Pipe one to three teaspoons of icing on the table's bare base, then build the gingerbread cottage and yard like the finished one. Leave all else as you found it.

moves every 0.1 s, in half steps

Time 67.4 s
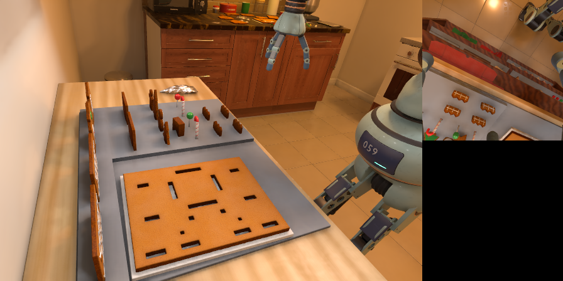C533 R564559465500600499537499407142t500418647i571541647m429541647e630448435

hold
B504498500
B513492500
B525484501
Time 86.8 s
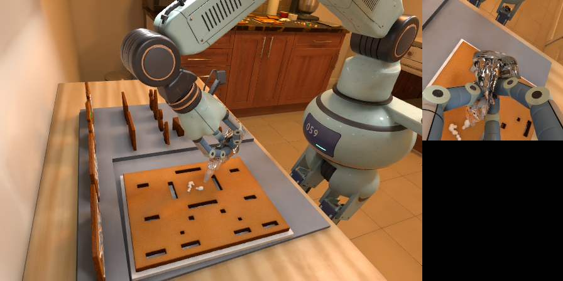C533 R517579364559577526541500409005t500487643i510501645m493504645e545490390

hold
Rt500508497i482494489
hold
R497498502
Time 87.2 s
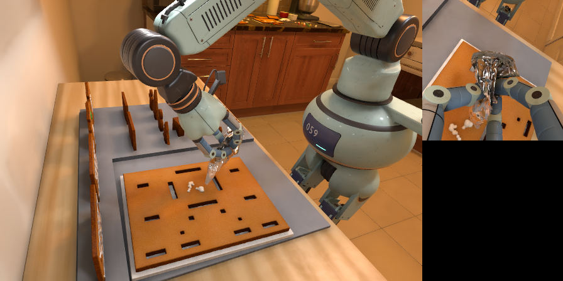C533 R517579364559577526541500409005t500488643i510502646m494507646e545490390

R491498504
R488500503i480493488m516487488
R489500505
R489500505
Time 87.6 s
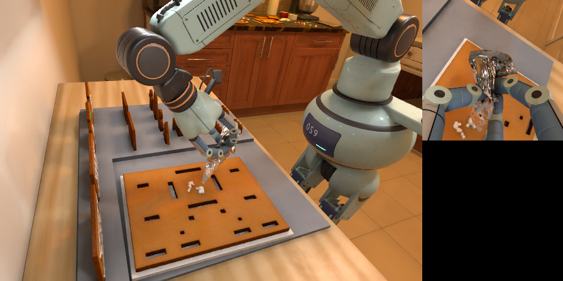C533 R515579365559577526541500409004t500490642i512501646m496507645e544492390

R491500504t500507497
R494500502
R497498502
hold
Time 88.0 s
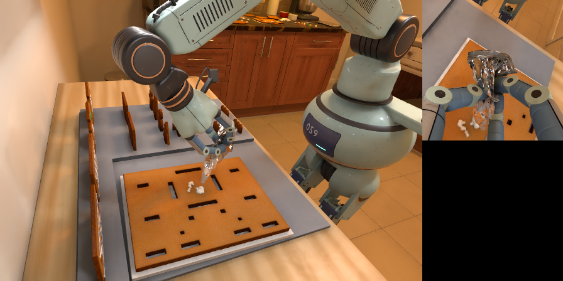C533 R513579366559577526541500409004t500490642i513500647m497507645e543493391

R501500502
Ri477494487
hold
R501498502
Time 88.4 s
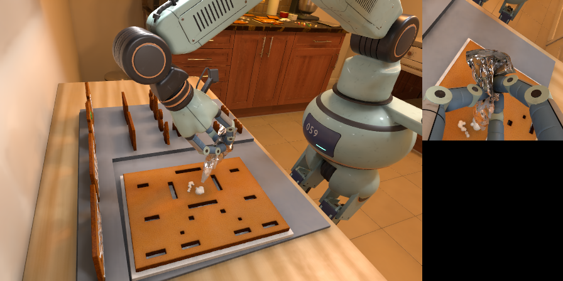C533 R513579366559577526541500409004t500490642i513500647m498507645e543492391

hold
R501500502
R501500502
hold
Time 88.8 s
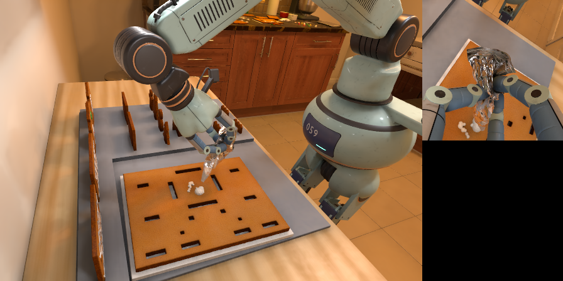C533 R514579366559577526541500409004t500490642i513500647m498507645e543492391

R501498502
hold
R501500502
R501500502
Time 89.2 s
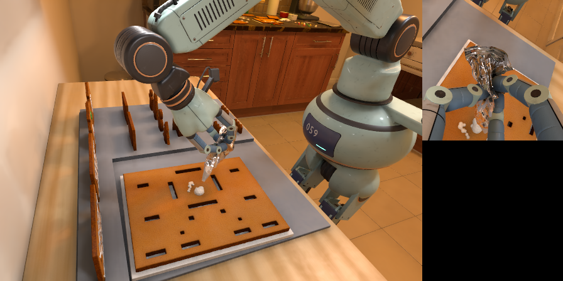C533 R514579367559577526541500409005t500490643i513499647m498507645e543492391

R499500503t500507497
Rm513487489
R501500502
hold
